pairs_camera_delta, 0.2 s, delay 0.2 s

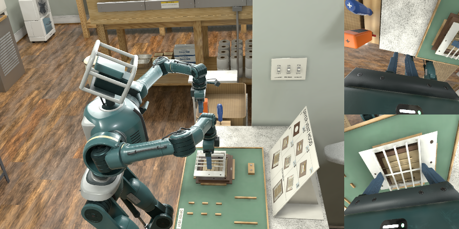R 173 201 1903, 10 85 52, 15 -53 83, 99. L 144 -28 2077, 9 84 53, -13 53 -83, 20. Base. Camera 1267, -9 -84 -53

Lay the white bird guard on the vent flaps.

R: position x=+0 y=+2 z=+2 rotation rx=+0.1 ry=+0.2 rz=+0.1 grip=-11 | L: position x=+0 y=+0 z=+0 | base forward=+0 left=+0 turn_left=+0.0
